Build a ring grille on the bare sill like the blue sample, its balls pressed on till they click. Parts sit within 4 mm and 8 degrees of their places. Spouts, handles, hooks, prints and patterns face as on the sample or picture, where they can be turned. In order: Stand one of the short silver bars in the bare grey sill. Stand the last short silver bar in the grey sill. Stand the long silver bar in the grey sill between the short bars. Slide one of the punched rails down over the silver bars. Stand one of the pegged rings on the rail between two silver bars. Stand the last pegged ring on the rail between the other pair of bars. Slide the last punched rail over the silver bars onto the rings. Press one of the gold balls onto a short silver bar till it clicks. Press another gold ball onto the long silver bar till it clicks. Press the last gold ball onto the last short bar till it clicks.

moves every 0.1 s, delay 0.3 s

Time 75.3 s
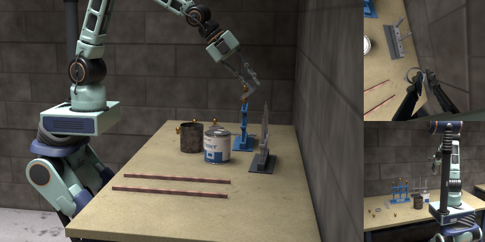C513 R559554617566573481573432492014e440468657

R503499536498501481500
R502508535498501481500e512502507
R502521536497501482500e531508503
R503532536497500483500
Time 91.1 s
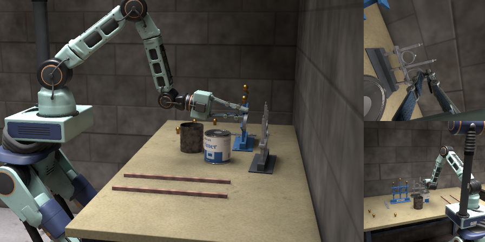C513 R556587647595514473513401496014e462498653

R510501498
R505500499
R503500499
hold
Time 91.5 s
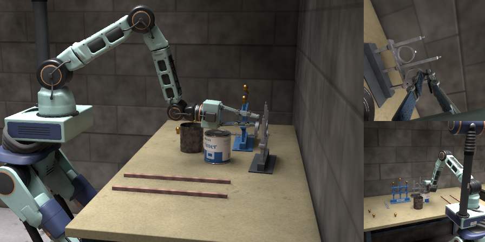C513 R566592640596507473507400498014e467506651

hold
hold
R504501499
R508502498
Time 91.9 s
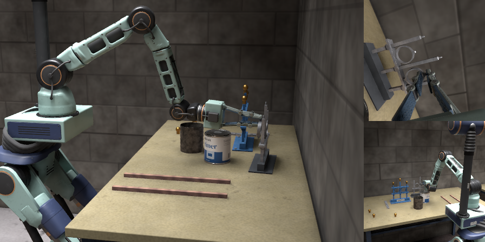C513 R568592640596507473507400498014e467506650

R510503497
R509504498
R505505499
R501505499
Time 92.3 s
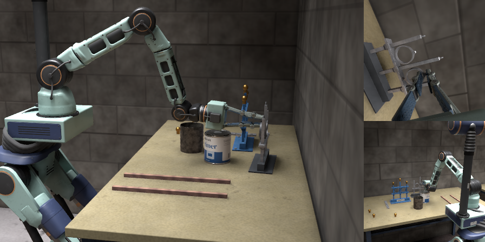C513 R569593640596507473507400498014e468507650

R500504500
R500503500
R500503500
hold
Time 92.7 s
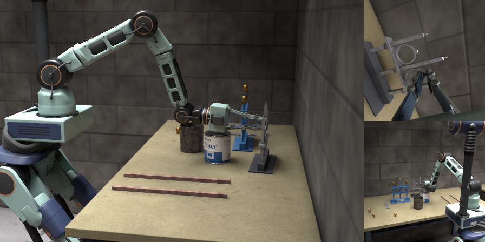C513 R572595639596507473507400498014e469510650

hold
R500500500
hold
hold
R500500500500500500517
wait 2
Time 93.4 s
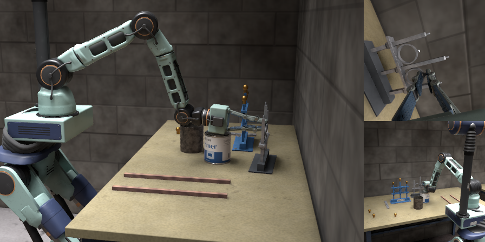C513 R572596639596507473507400498014e470511650

hold
hold
hold
R497500501
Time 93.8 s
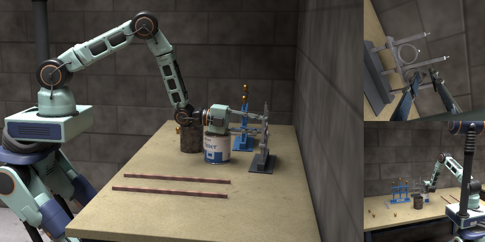C513 R572596639596507473507400498031e470511650

R492499502
R484498505
R476498507
R475498507
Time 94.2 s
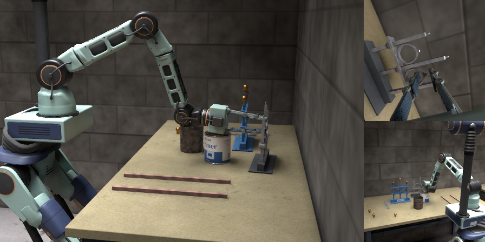C513 R571596639596507473507400498031e470511650

R482498504
R490499502
R496500501
hold
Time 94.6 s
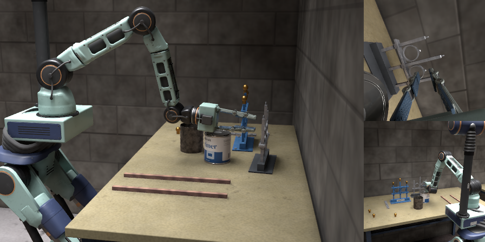C513 R561595642596507473507400498031e468507651

hold
R500492503501500500500
R500482507503500500500
R499468512505500500500
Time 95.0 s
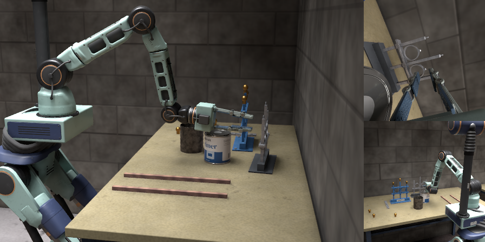C513 R560595642596507473507400498031e467507651

R500457515507501501500
R500450518508501501500e466460506
R499450520509501501500
R500450523510501501500
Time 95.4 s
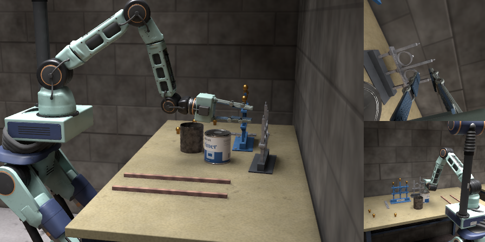C513 R560585646596509474507401492031e463500651

R500451524510501500500
R500453527511501500500
R500455530513501501516
R499457534514502501500
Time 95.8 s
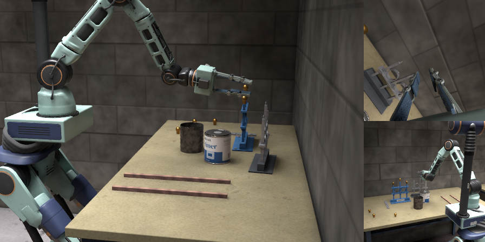C513 R559562655595514474508403478031e447483654

R499462537515502501500
R500470542517502501500
R500478544518504501500
R500489545518504502500
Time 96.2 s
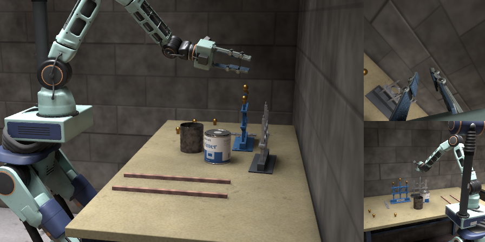C513 R559543669595520475508409459042e434474656

R500497544518504502500
R499504542518505501500
R499509544518505501500
R500515544518505502500
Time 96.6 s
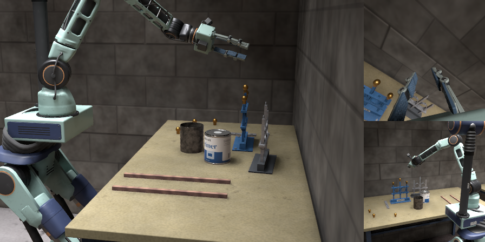C513 R559535689593529477508424435047e431473660

R500520543518505502500
R499527543517505502500
R499533541516505502500
R499540538515505501500
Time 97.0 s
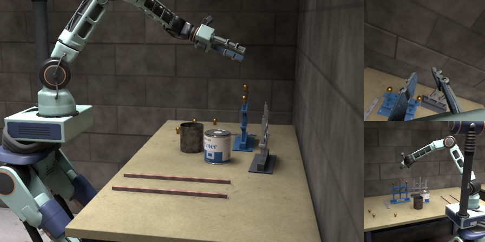C513 R559540708590538478503446416047e437478666

R500543533513505501500
R500545530511505502500
R500547527510504502500
R499549525510503501500
